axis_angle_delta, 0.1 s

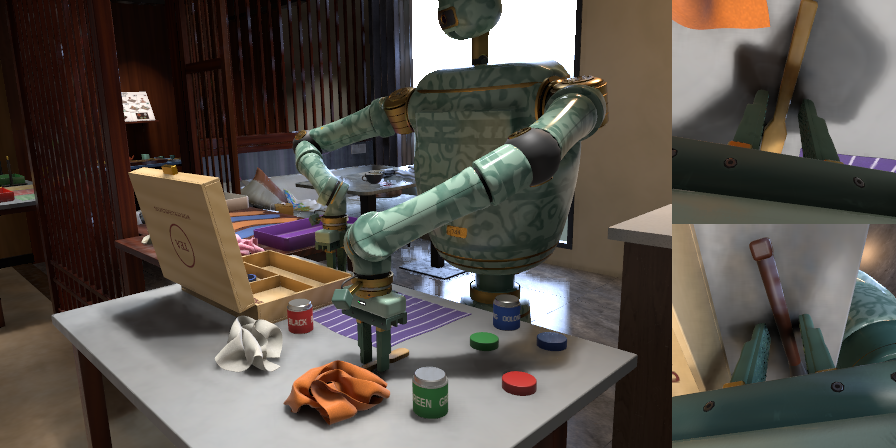R 309 -262 12, 0 0 -100, -97 -25 0, 30. L 582 177 14, 1 0 -100, 1 -100 0, 31. Base. Camera 1170 835 437, -61 -77 -21, -78 63 -5

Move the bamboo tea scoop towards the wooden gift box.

right position: -0.1 0.0 0.1
left position: 0.0 0.0 0.0
base: 0.0 0.0 0.0
